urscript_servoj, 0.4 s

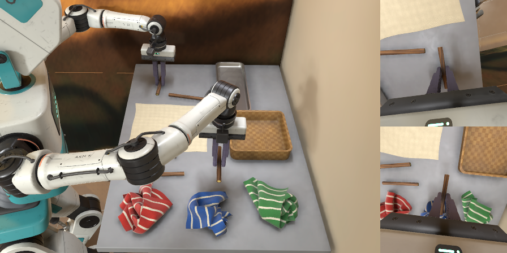R joints 108 28 -108 65 -72 89 -33, 577 -216 86, -1 0 -100, 92 -38 0, 14. L joints 95 49 -96 79 -86 89 -85, 537 328 16, -1 0 -100, -91 42 1, 15. Torso joints 302. Base. Camera 249 -898 938, 24 69 -68, 95 -32 0
servoj([1.8814, 0.4870, -1.8826, 1.1389, -1.2545, 1.5493, -0.5733]) # right
rq_move(226) # right
servoj([1.6518, 0.8494, -1.6709, 1.3769, -1.5061, 1.5486, -1.4835]) # left
rq_move(226) # left
set_torso([0.302])
set_base([0.000, 0.000, 0.0000])

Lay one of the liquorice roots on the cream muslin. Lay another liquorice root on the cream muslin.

servoj([1.8941, 0.3356, -1.8767, 1.1788, -1.2126, 1.5211, -0.4007]) # right
rq_move(234) # right
rq_move(234) # left
